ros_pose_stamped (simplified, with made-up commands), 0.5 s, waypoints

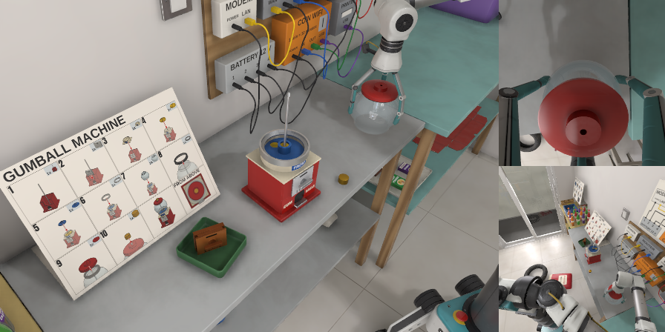R 186 -556 57, 0 0 -100, -98 21 0, 142, tips 0 -76 199, 68 40 199, -67 39 200. Base. Camera 913 324 802, -25 -69 -68, -94 33 0
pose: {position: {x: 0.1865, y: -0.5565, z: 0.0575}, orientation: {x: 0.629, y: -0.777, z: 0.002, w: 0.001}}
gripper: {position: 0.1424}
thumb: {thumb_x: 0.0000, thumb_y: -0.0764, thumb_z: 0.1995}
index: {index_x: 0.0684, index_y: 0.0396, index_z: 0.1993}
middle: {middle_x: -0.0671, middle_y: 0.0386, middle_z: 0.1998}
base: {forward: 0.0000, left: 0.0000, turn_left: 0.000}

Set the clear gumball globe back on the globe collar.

pose: {position: {x: 0.1956, y: -0.5517, z: 0.0918}, orientation: {x: 0.629, y: -0.777, z: 0.002, w: 0.001}}
gripper: {position: 0.1274}
thumb: {thumb_x: 0.0000, thumb_y: -0.0548, thumb_z: 0.2014}
index: {index_x: 0.0373, index_y: 0.0213, index_z: 0.2019}
middle: {middle_x: -0.0369, middle_y: 0.0212, middle_z: 0.2013}
base: {forward: 0.0001, left: -0.0001, turn_left: 0.000}
